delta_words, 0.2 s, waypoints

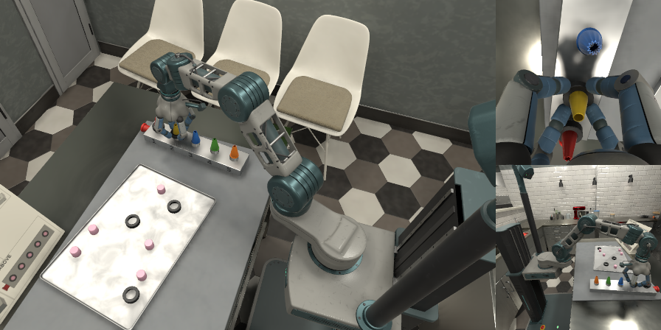R -194 916 834, 0 100 0, -84 0 -54, 36, tips 0 -27 157, 27 0 157, 0 27 158, -28 0 157. Base. Camera 993, 4 79 61, 100 -5 0

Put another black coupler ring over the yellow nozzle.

R right 1 down 1 near 1 cw 18 close 15t500507497i489500496m500486494r512500495 B500500500
